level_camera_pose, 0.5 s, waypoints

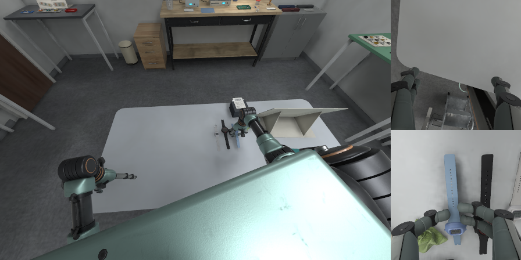R 286 791 463, 0 100 0, -100 0 -3, 13, tips 0 -18 130, 12 10 131, -12 14 131. L -363 640 119, 0 100 0, 94 0 34, 126, tips 0 75 145, 12 -74 147, -12 -74 147. Base. Head -20 57. Camera 824, 0 84 54, 100 0 0
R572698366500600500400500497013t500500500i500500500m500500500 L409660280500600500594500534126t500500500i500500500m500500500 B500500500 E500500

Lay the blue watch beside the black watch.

R571704363500600500400500497000t500506497i500494497m500495498
